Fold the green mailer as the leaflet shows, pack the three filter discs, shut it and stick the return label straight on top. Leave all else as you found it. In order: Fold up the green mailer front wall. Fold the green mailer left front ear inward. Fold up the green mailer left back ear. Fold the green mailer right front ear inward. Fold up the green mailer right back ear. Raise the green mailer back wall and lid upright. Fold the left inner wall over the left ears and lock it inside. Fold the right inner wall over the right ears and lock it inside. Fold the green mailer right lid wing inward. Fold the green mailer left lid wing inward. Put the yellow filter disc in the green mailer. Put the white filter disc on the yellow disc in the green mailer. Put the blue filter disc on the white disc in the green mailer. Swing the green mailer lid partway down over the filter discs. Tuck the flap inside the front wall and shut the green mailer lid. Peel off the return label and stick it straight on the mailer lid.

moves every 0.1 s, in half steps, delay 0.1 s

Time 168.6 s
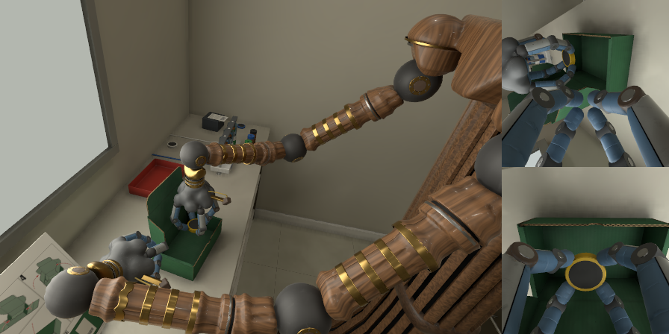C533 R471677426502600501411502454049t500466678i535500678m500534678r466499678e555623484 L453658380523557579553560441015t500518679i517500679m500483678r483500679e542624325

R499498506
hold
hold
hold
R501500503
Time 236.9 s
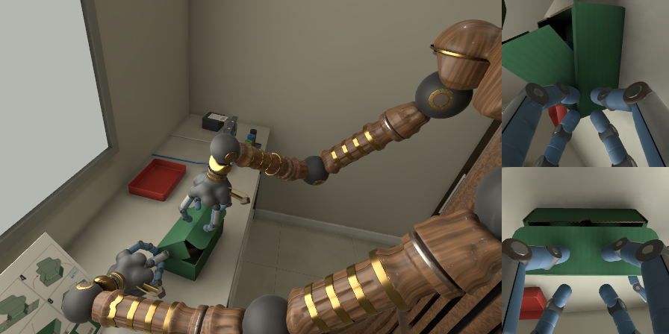C533 R480663422479597507413484453065t500458679i543498679m500542678r457500678e577636466 L448688397530549582554562443028t500524679i524500679m500476679r477500679e527630321

R501532503511502532500i498503499
R502526501512500535500
R503524499510500534500e577540480
R504526500510500534500i497504499e583540472
R507532499510502529500i498504500
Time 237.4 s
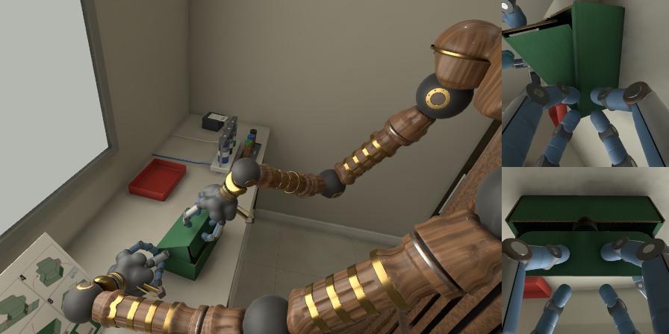C533 R479671422451586515421463451065t500457679i543498678m500542678r457500678e601649460 L448688397530549582554562443028t500524679i524500679m499476679r477500679e527630321

R510534498509502522500t500503499i496502499m500497499r503500499
R508532497503502504500t500505498i494501498m500493498r507500498 Lm495504498
R507526499495500484500t500500501i500501501m500500501r500500501
R504518502491500473500t500498501i501502501
R501508503490502471500t500497501m501503501
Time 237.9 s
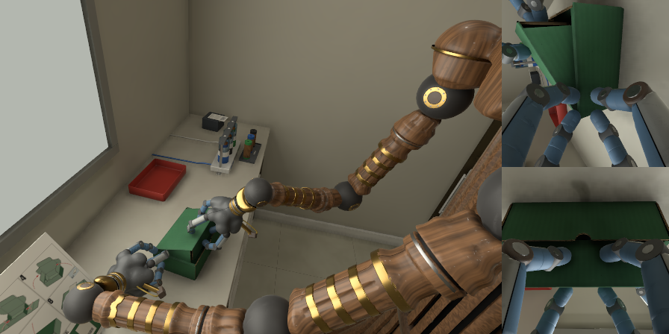C533 R481679421446582517423460450059t500460678i541498678m500540678r460501678e608652455 L448688397530549582554562443028t500524679i523500679m499476679r477500679e527630321

R500502500493500479500m501502501r498499501 Li490508494
Ri498503500
Ri498504500r499498501
Ri497504500m501501500r499498500 Lm495504498
hold
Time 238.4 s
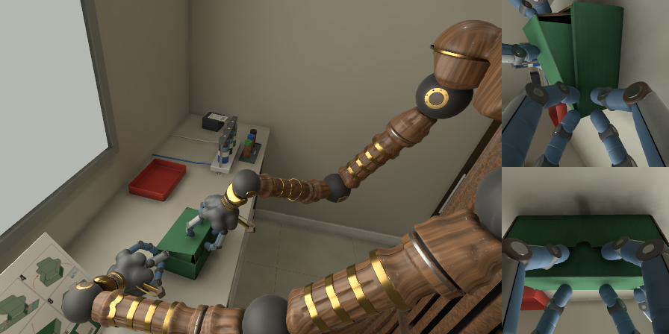C533 R482680421458590513418469452066t500457679i544498680m500543679r457501679e599648460 L448688397530549582554562443028t500524679i524500679m500476679r477500679e527630321

R501500503499502497500i497505499m501500500 Li490508495
R500500504496500485500t500501500i496505499
R500500504492498471500
R500498504490498466500i496503498m500498499r501499500 Lm496505498
R501500503488498465500r501500500 L504510500
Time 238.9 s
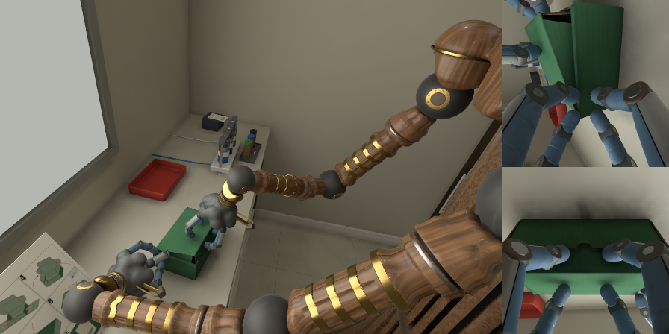C533 R482680422467594510416476452067t500458679i543502680m501544680r457499679e592645462 L448688397530549582554562443028t500524679i524500679m500476679r477500679e527630321

R501502503488500465500r501501500 L506502501497492501500i489508495
R502506501489500463500i499500500m500498500 L509492500497486501500
R503512499489498463500i499499500 L504480491497490501500e523518485
R503518499489500468500i501498500 L500472482m499502499
R503512499494500481500i502498501r501499500 L500476487i505496502m503497501
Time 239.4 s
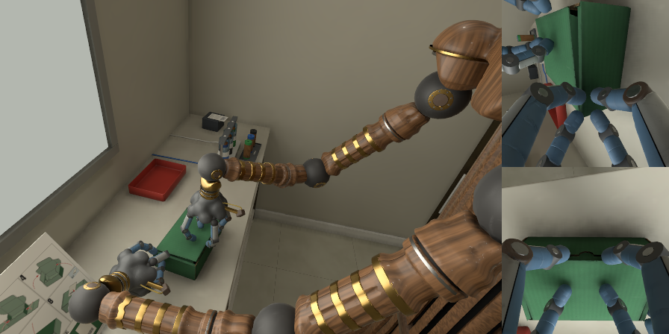C533 R483683422502600500412502452064t500458679i540502678m500542679r457501679e574634464 L448686396524550583558561446024t500524679i515508674m496480677r477500679e533635318

R504504500m500501500 Li509493504m504496501
Rm500501500 Li509493504m503496501
R504504500498500499500m500501500r501499500 Lm502498501
Ri500499500
hold
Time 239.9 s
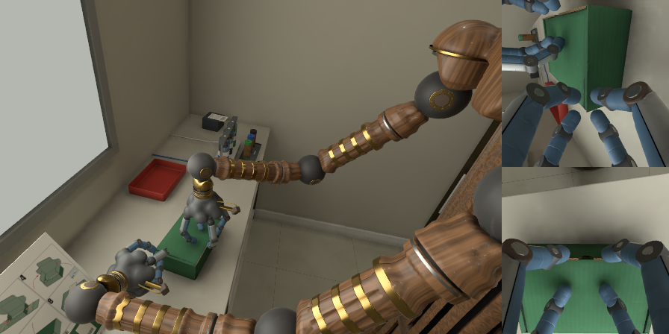C533 R483684422507600498412506452064t500458679i542501679m500542679r457501679e572633464 L448684395524550583558561446027t500524679i523500678m500476678r477500679e533635318

R504498502t500503500i496499500m500498500r503499500 Lt500503500i504500500m500497500r496500500
R502466510502494501500t500509500i491500500m500493501r508500501e487484513 L503494504492500503500t500506500i506500500m500494500r494500500
R498432521504488502500t500506500i496500499m500495500r505500500e477474524 L504490506483500503500
R492430539506480505500t500508497i487500495m500488496r512500496 L505490509478502505500
R489450550510472507500t500502500i497500500m500498500r503500500 L506492510478502505500
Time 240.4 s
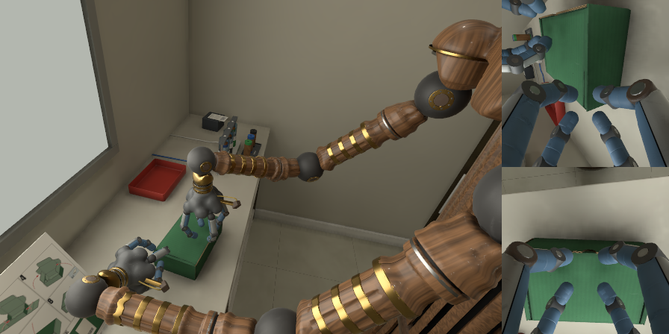C533 R482675425506600500415506447052t500465679i536500679m500537679r464500679e570630468 L448683396524557579557558441038t500529679i528500678m500471679r472500678e533636318

R486464556512468508500t500504501i497500501m500497501r503500501 L505490512479500505500
R486470556512466508500i500500502m500499502r501500502 L505488512480500504500
R488472556512468508500t500505498i493500497m500492497r508500497 L506486514480502504500
R488472556511468510500t500516492i476500488m500476488r524500488 L506484519479502505500
R488474556511468510500t500499500i501500501m500500501r500500501 L507482521479502505500
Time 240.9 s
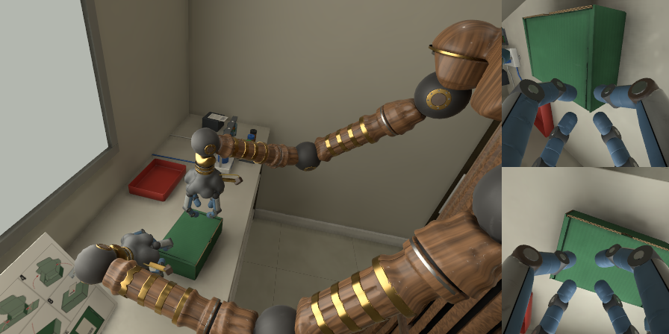C533 R478666440497599511435507424037t500472678i528500677m500529677r472500677e570625479 L448681398522572566554547430040t500530679i529500678m500470679r471500679e533635320

R488476556513468509500i507500504m500506504r493500504 L509482522478502505500
R486476556513468509500 L508480524478500505500
R487478554512468508500e510478547 L508476529480500504500
R488478556512468508500 L509474531480502504500
R488478556511468510500r499500500 L509472531479502505500
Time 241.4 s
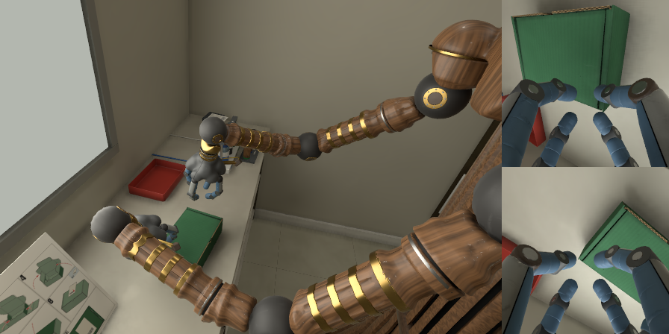C533 R473659456484597520460512409041t500469679i530500679m500530679r470500679e574620491 L450676405519585550551535422040t500530679i529500678m500470679r471500679e529632324

R488478556511468510500 L511472532479502505500
R488476556511468510500 L509472531480502504500
R489478555512468508500 L509476531480500504500
R487478554512468508500 L509478527479500503500
R486478556511468510500 L510478525478502505500
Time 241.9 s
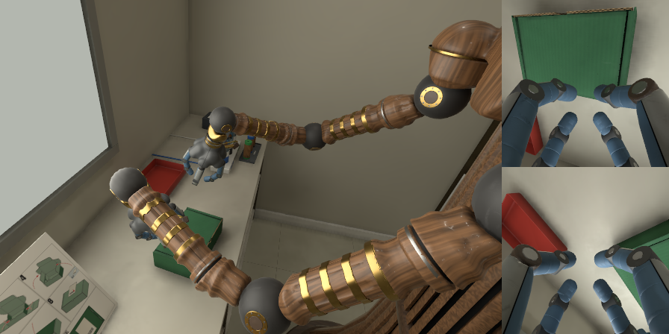C533 R469654472470593523489520403041t500469679i530500679m500530679r469500679e581616503 L452670413515593532549521416040t500530679i529500678m500470679r471500679e524627331

R488478556511468510500 L508478524479502505500
R488478556513468511500 L508482524480502504500
R487478554513468511500 L508482520480500504500
R486478556511468510500e529474541 L508484520479502505500
R489478555512468508500 L506482519479502505500
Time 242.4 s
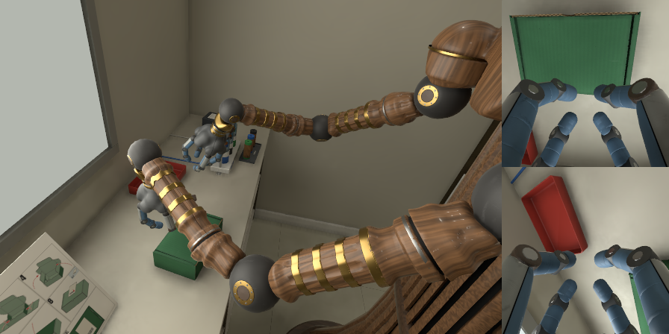C533 R464648487455587521516531406041t500469679i530500679m500530679r469500679e590611514 L454665419512598513548506412040t500530679i529500678m500470679r471500679e518620340

R488478556511468510500 L507482517480500504500
R489480550509470509500 L508486515480500504500
R494486530506482505500 L506490510487500503500
hold
hold
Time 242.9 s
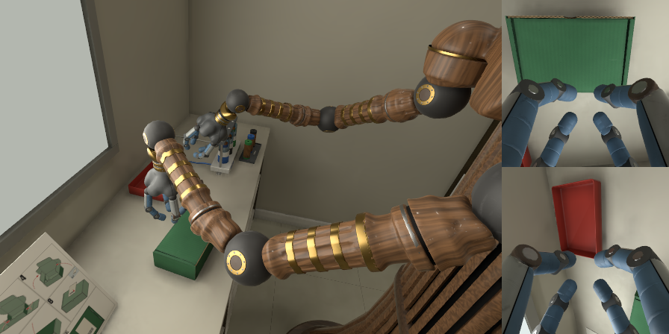C533 R461644500446582516536540416041t500469679i530500679m500530679r469500679e596607521 L455662423508600497547494412040t500530679i529500678m500470679r471500679e515615347

R501496494
hold
hold
hold
R504496497 L504500497
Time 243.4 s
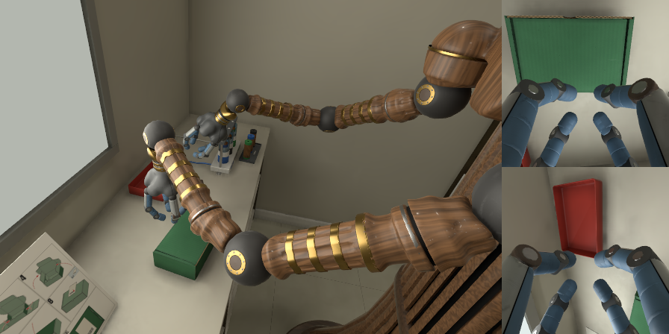C533 R461644499445582516535540415041t500469679i530500679m500530679r469500679e597607521 L455662423508600498547494412040t500530679i529500678m500470679r471500679e516615347

hold
L503498495
hold
hold
B501497500
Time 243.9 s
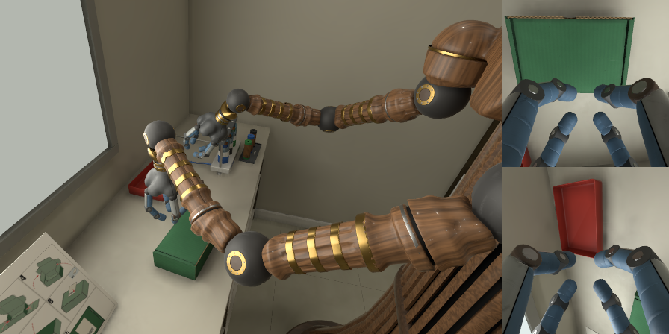C533 R461643499445582516535540415041t500469679i530500679m500530679r469500679e597607521 L455662423508600498547494412040t500530679i529500678m500470679r471500679e516615346

R502498496 B502491501
B504482503
B506473505
B508465506
B510458507
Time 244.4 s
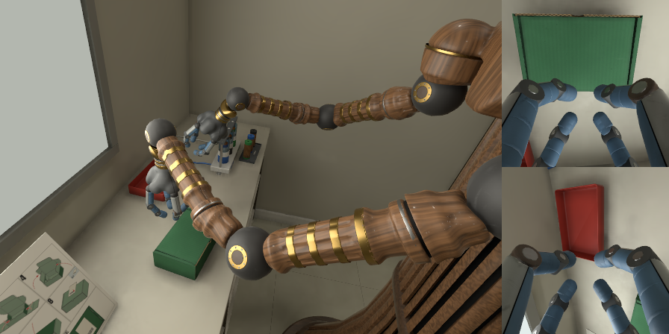C533 R460643505445582516536540416041t500469679i530500679m500530679r469500679e595607531 L455662429508600498548494413040t500530679i529500678m500470679r471500679e517615356

B512452509
B513447510
B513445510
B514444510
B514444510
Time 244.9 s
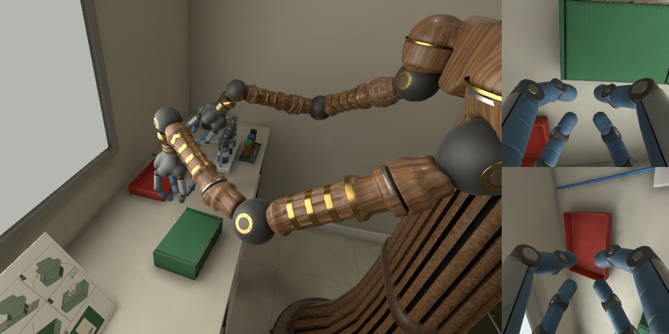C533 R458643526445582514539540417041t500469679i530500679m500530679r469500679e592607553 L455662450508600498551494414040t500530679i529500678m500470679r471500679e519615376

B513446509
B512450509
B511455508
B509461507
B507469505
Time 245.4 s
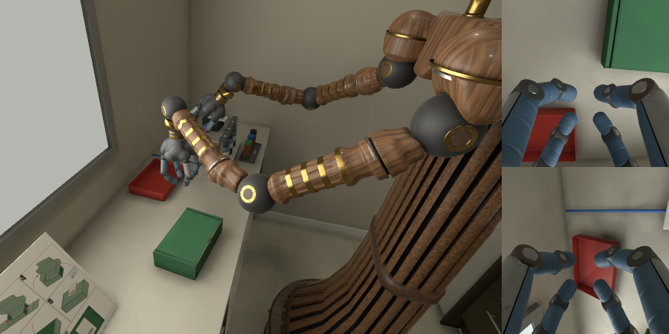C533 R454644551444582512542540418041t500469679i530500679m500530679r469500679e587607585 L454662474508600498554494416040t500530679i529500678m500470679r471500679e521615404

B505477504
B503486503
hold
hold
hold
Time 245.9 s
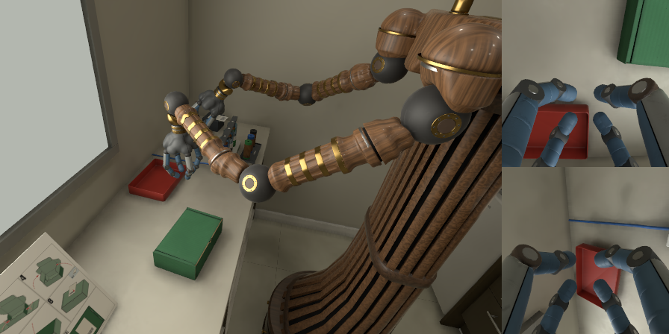C533 R453643558444582511543540419041t500469679i530500679m500530679r469500679e585607591 L454662481508600498555494417040t500530679i529500678m500470679r471500679e521615410

hold
hold
hold
hold
L502498496
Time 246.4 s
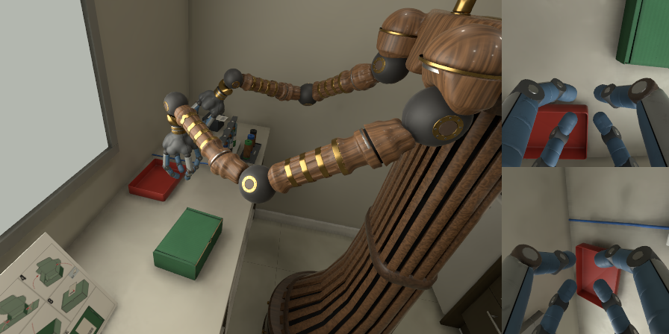C533 R453644558444582511543540419041t500469679i530500679m500530679r469500679e586607591 L454662481509600498555494417040t500530679i529500678m500470679r471500679e521615410

hold
hold
R506506541501500503500
R513514587
R517518606500502504500
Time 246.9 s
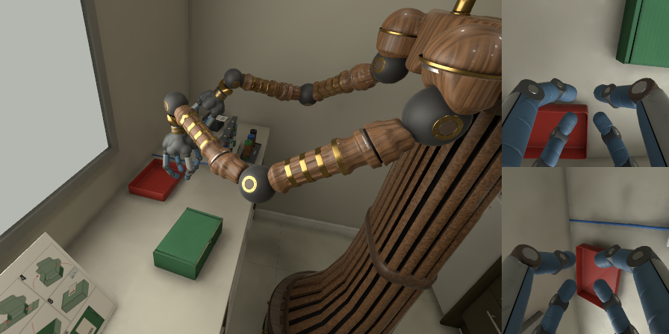C533 R453645564444582512542541419041t500469679i530500679m500530679r469500679e591607593 L453662480509600498555494417040t500530679i529500678m500470679r471500679e521615410

R516518604502502505500
R515518601502502505500
R513514600502502505500
R514514598502502505500
R513516600502502505500
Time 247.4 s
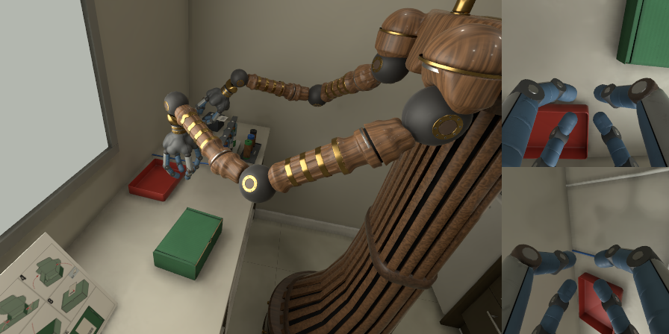C533 R457650592440579513539543419041t500469679i530500679m500530679r469500679e603608598 L453662481508600498555494417040t500530679i529500678m500470679r471500679e521615410

R515516601502502505500
R515516601502502505500
R516516599502502505500
R516516599502502505500
R516516599503502508500e510488512
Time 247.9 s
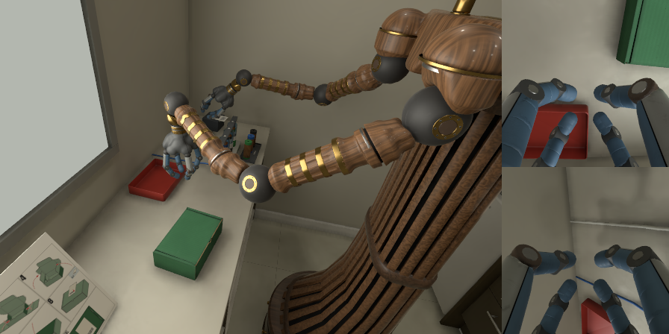C533 R460655621437576515536546419041t500469679i530500679m500530679r469500679e610607601 L454662481508600498555494417040t500530679i529500678m500470679r471500679e521615410

R518516598503504508500
R524520596503504508500
R529522595503504508500
R541528589503504508500
R550534580503502508500
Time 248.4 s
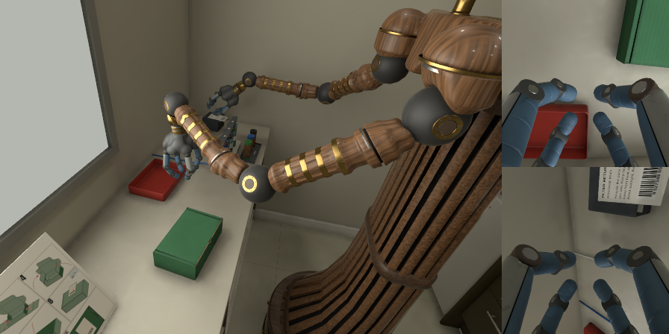C533 R465661646433572517531549419041t500469679i530500679m500530679r469500679e613606602 L453662481508600498555494417040t500530679i529500678m500470679r471500679e521615410

R562542569503504508500
R572548558505504509500
R578550550504504511500
R573546543503504508500
R546528525502502505500
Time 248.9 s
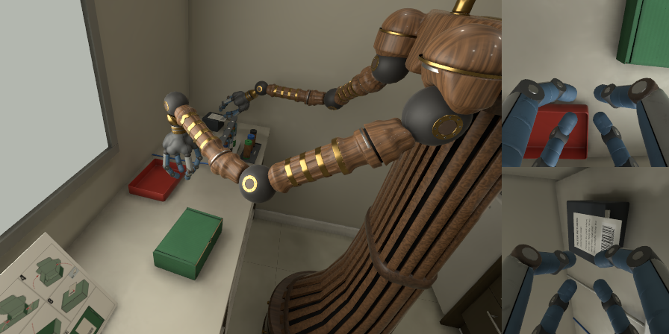C533 R482673665428566521525553419041t500469679i530500679m500530679r469500679e625612600 L454662481508600498555494417040t500530679i529500678m500470679r471500679e521615410

hold
hold
R500496496
hold
hold
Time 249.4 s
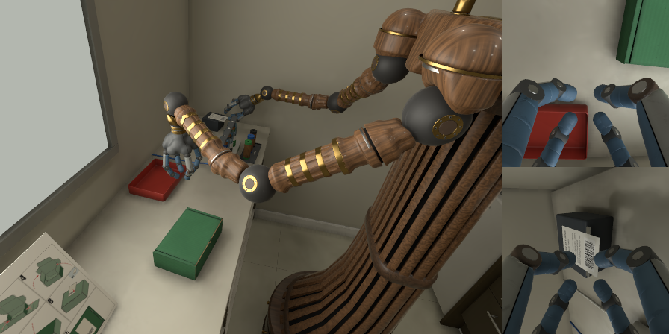C533 R488677668426564522523554419041t500469679i530500679m500530679r469500679e628615598 L453662481509600498555494417040t500530679i529500678m500470679r471500679e521615410

hold
R503494495
hold
hold
hold
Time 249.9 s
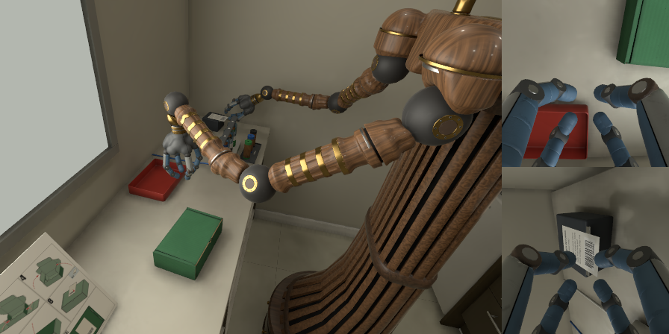C533 R488676668426564522523554419041t500469679i530500679m500530679r469500679e628615598 L454662481508600498555494417040t500530679i529500678m500470679r471500679e521615410

R496512498
R492526503
R488530501
R487528503
R484524501
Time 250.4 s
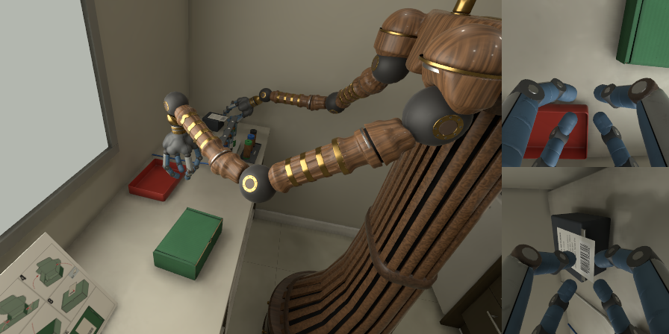C533 R485682669426564522523554419041t500469679i530500679m500530679r469500679e623615597 L453662481508600498555494417040t500530679i529500678m500470679r471500679e521615410

R480516504
R478500505
R478488505
R488488501
Re485486508
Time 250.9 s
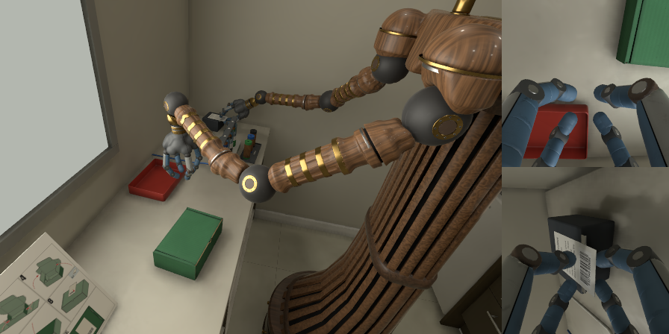C533 R480685671426564522523554419041t500469679i530500679m500530679r469500679e616614597 L453662481508600498555494417040t500530679i529500678m500470679r471500679e521615410

hold
R503494499
Rt500503500i497500500m500497500r503500500
R503498495t500505500i495500500m500495500r505500500
R504498496i495500500m500494500r505500500
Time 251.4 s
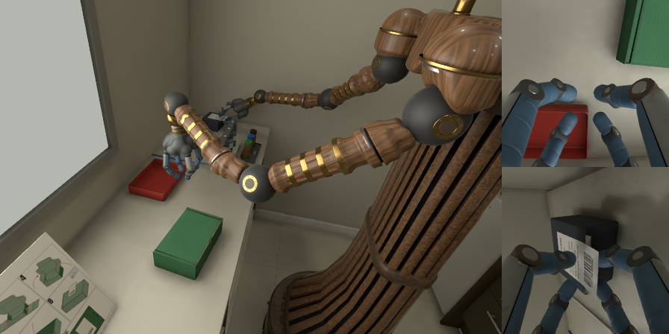C533 R479684671426564522523554419040t500470679i530500679m500530679r470500679e616612599 L454662481508600498555494417040t500530679i529500678m500470679r471500679e521615410

R506498496t500505500i495500500m500494500r506500500
Rt500505500i495500500m500494500r506500500
R504498496t500505500i495500500m500494500r506500500
Rt500505500i494500500m500494500r506500500
Rt500505500i494500500m500494500r506500500
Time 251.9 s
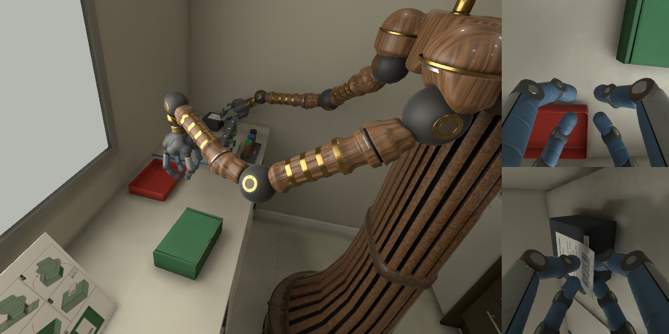C533 R480685671426564522523554419024t500478679i523500679m500521679r478500679e616612598 L454662481508600498555494417040t500530679i529500678m500470679r471500679e521615410

Rt500505500i494500499m500494499r506500499
Rt500505500i494500499m500493499r506500499
Rt500505500i494500500m500494500r506500500
Rt500505500m500495500r505500500
Rt500501500i495500500m500494500r500500499
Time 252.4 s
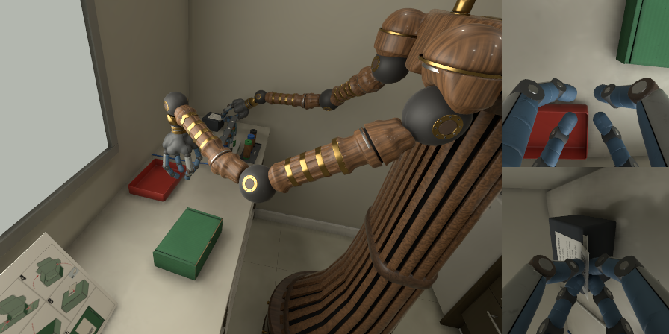C533 R480685671426564522523554419008t500485679i514500679m500513679r486500679e617613598 L453662481508600498555494417040t500530679i529500678m500470679r471500679e521615410

Ri494500500m500495499r500500499
Rt500505497i492500496m500491495r509500496
Rt500511494i487500491m500485490r515501493
Rt500514492i482501487m501480487r520501489
R499494497t500509495i488501492m500486491r513501493
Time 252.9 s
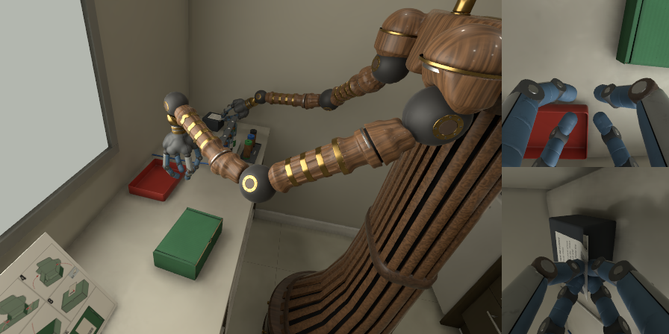C533 R480685671426564522523554419003t500487679i511499679m500510679r488499679e616612598 L453662481509600498555494417040t500530679i529500678m500470679r471500679e521615410

R491484500t500510495i486501492m500485491r514502492
R479472503t500511494i485501490m500483489r515502491
R475462505t500512493i483501489m500482489r517501490
R475454505t500511494i484500490m499483490r516501491
R475450505t500512493i483499489m499480488r518501489
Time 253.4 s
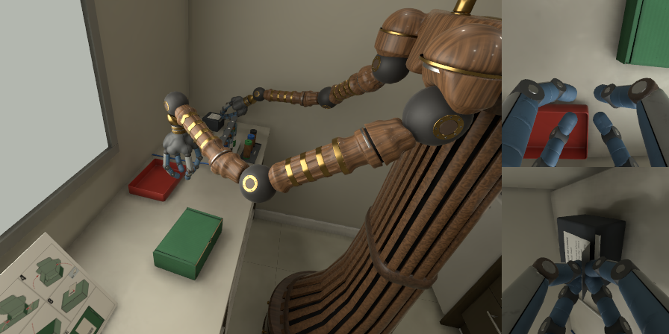C533 R477681672427565522524554419003t500488679i511501679m501511679r489499679e614610600 L454662481508600498555494417040t500530679i529500678m500470679r471500679e521615410

R482456500t500509494i485500491m500484490r515501491
R494452499t500507496i488500493m500487492r513501493
R504450497
R507450495
R504448491
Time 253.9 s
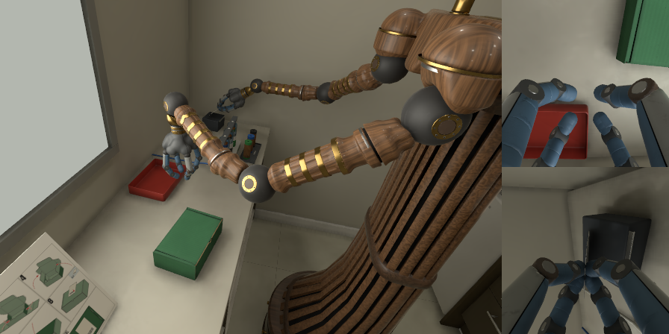C533 R473667673427564522523554419001t500489678i511500678m500510679r489499679e614605603 L453662481508600498555494417040t500530679i529500678m500470679r471500679e521615410

R489446468501500503500r513502492
R473440442502500505500
R465438427502500505500t500509495i487500492m499486492r514502492e496496503
R464436429502500505500t500508496i488500493m499487493r513502493
R466436430501500507500
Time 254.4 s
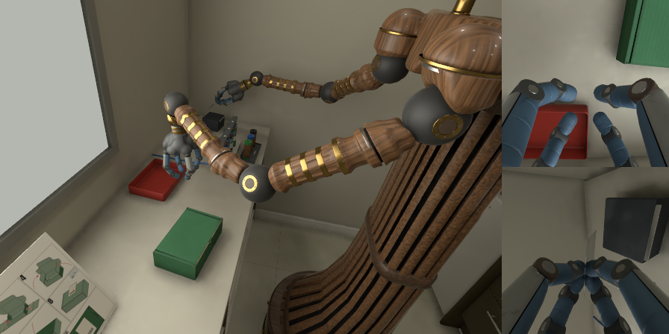C533 R468654663425562523521556420001t500489678i511500678m500510679r489499679e617604604 L453662481509600498555494417040t500530679i529500678m500470679r471500679e521615410

R468442433501500507500t500508495i487500492m499486491r514502491
R480462459i488500493m499487492r513502492
hold
R502498496i487500492m499486492r514502492
Ri488500493m499487493r513502493
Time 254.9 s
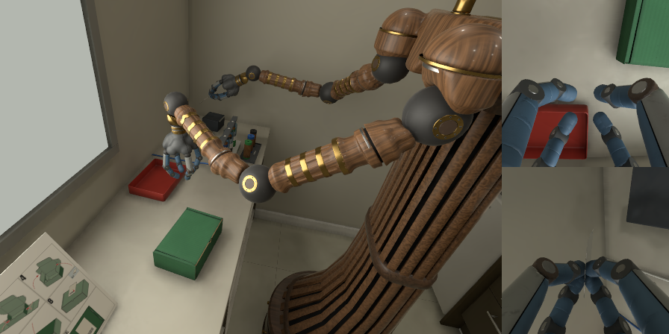C533 R461642650423559524519557420001t500489678i511500678m500510679r489499679e616605603 L453662481509600498555494417040t500530679i529500678m500470679r471500679e521615410

hold
R502496496m499487492r513503492
R500496496
hold
hold
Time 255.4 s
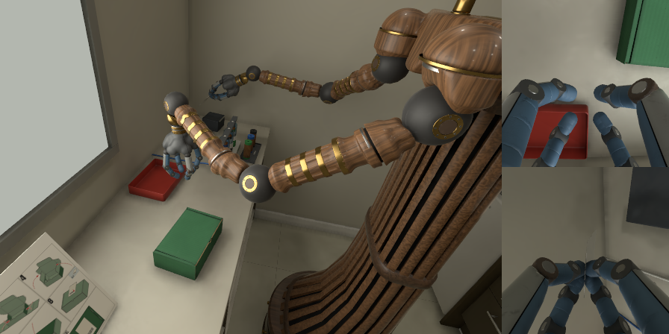C533 R461642650423559524519557420001t500489678i511500678m500510679r489499679e616605603 L453662481508600498555494417040t500530679i529500678m500470679r471500679e521615410

hold
R494496453 L503498486
R488496407 L503498475
R485496386501500503500t500509495i486500492m499485491r515503491 L504498469500502500500
R484494387t500510494i484500490m499484490r517503490 L504498469
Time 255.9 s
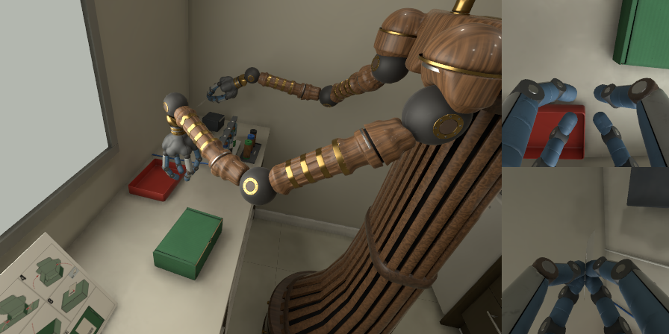C533 R458642635422558524519558420001t500489678i511500678m500510679r489499679e616611599 L454662477508600498555494417040t500530679i529500678m500470679r471500679e522616407

R485496390501500503500t500511494i483500490m499482489r518503489 L503498470
R486496393501498503500 L503500472
R488498394501498503500t500507496i488500493m498487493r513503493 L502498474500502500500
R489498392501500503500 L503498472
R491498391501500503500t500508496i487500493m498486492r514503492 L503498470
